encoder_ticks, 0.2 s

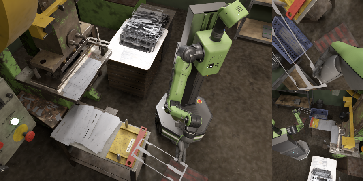R joints 34 20 104 -103 -166, 622 -370 865, 88 -41 -25, -28 -4 -96, 0, tips 16 42 123, 21 52 125, 4 51 125, -11 44 120. Torso joints 529. Base. Camera 958 -682 1978, -59 13 -79, 20 98 1
2433,2278,3231,873,155,0,16,42,123,21,52,125,4,51,125,-11,44,120,529,0,0,2048

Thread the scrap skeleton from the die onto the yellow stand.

2433,2280,3232,873,154,0,13,65,112,19,32,115,4,47,123,-12,43,120,529,-3,0,2066
